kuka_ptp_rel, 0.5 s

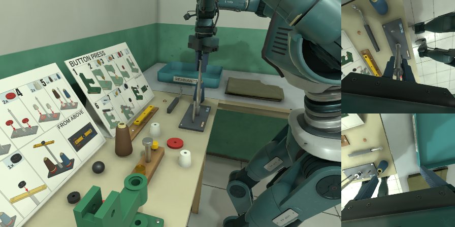R joints 120 73 -113 103 -81 93 -152, 420 -398 252, 0 0 -100, 0 -100 0, 110. L joints 124 -12 -118 88 -50 61 140, 365 -118 217, 0 -1 -100, -86 50 0, 19. Torso joints 420. Base. Camera 236 730 445, 25 -86 -45, -96 -29 3

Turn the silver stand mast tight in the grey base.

L: PTP_REL {A1 -7.60, A2 3.38, A3 7.31, A4 -0.17, A5 -10.18, A6 6.95, A7 -51.40}
L: GRIP(0.1)
